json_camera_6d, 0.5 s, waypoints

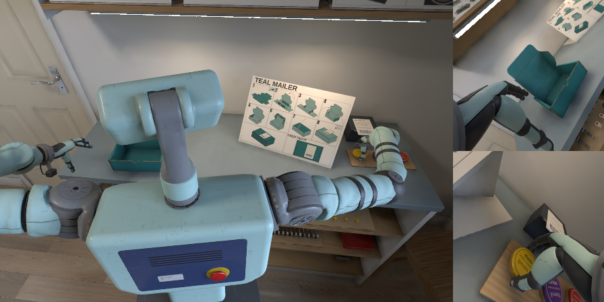R 574 11 1102, 1 71 71, 25 -69 68, 52, tips 13 8 104, 18 72 105, 3 72 105. L -514 23 904, 13 46 88, -36 85 -39, 81, tips 12 11 103, 18 -89 104, 3 -90 105. Base. Camera 820, -1 -71 -71
{"right": {"position": [0.574, 0.011, 1.102], "rotation": [-0.969, -0.169, 0.183, 0.249, -0.687, 0.683], "gripper": 0.052, "thumb": [0.013, 0.008, 0.104], "index": [0.018, 0.072, 0.105], "middle": [0.003, 0.072, 0.105]}, "left": {"position": [-0.514, 0.023, 0.904], "rotation": [0.925, 0.260, -0.278, -0.356, 0.847, -0.394], "gripper": 0.081, "thumb": [0.012, 0.011, 0.103], "index": [0.018, -0.089, 0.104], "middle": [0.003, -0.090, 0.105]}, "base": [0.000, 0.000, 0.000]}

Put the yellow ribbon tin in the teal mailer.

{"right": {"position": [0.562, -0.031, 1.023], "rotation": [-0.968, -0.171, 0.186, 0.252, -0.689, 0.679], "gripper": 0.037, "thumb": [0.014, 0.025, 0.102], "index": [0.018, 0.062, 0.105], "middle": [0.003, 0.064, 0.104]}, "left": {"position": [-0.514, 0.023, 0.904], "rotation": [0.925, 0.259, -0.278, -0.356, 0.848, -0.393], "gripper": 0.081, "thumb": [0.013, 0.010, 0.104], "index": [0.018, -0.089, 0.105], "middle": [0.003, -0.089, 0.105]}, "base": [0.000, 0.000, 0.000]}
